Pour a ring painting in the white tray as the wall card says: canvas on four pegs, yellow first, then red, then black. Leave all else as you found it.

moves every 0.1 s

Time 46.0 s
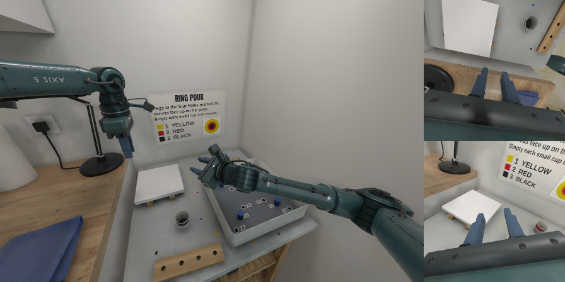C528 R486584358433529568556459572038e594577300 L435565348500600501530501405025e404507279 E491528

hold
hold
hold
hold
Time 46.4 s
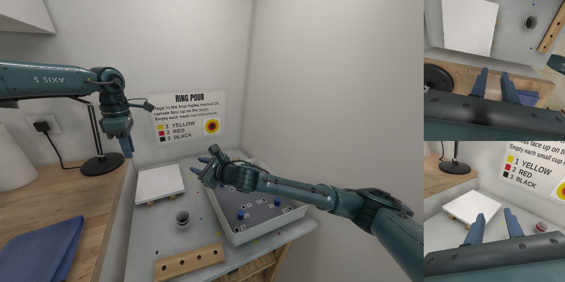C528 R486584358433529569556459572038e594578300 L435565348500600501530501405025e404507279 E491528

L494512505500500501500
L488525510e494519509
L482536515500499502500e493526513
L478543518500499503500e498525514
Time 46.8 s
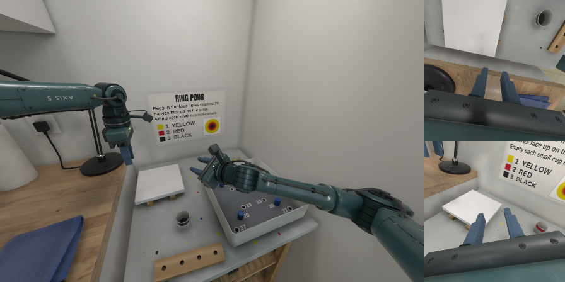C528 R486584358433529569556459572038e594578300 L430577353498600501531501405025e403514283 E491528

L478545519500500503500e500528515
L478546518500500503500e499533515
L478546518500499503500
L479544518500499503500
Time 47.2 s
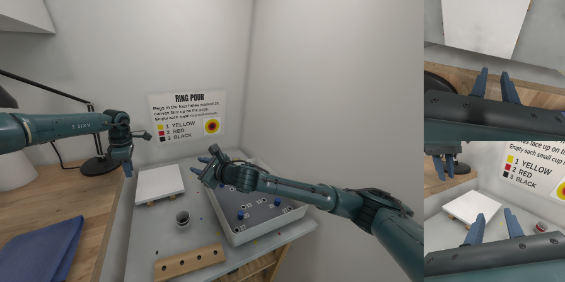C528 R486584358433529569556459572038e594578300 L420598362493600500531502405025e404527290 E491528

L482537515500500503500
L486529512501500502500
L492515507
L497505502
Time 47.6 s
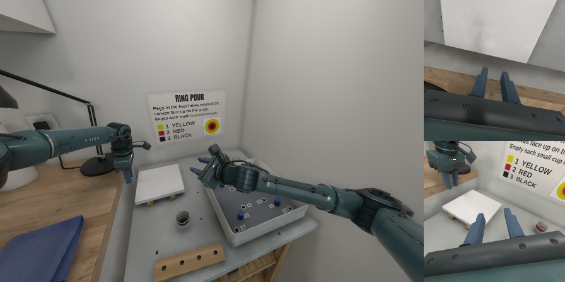C528 R486584358433529569556459572038e594578300 L415608366491600500531503405025e407537294 E491528

L500499500500500501500
hold
hold
hold
R500498503500501501500
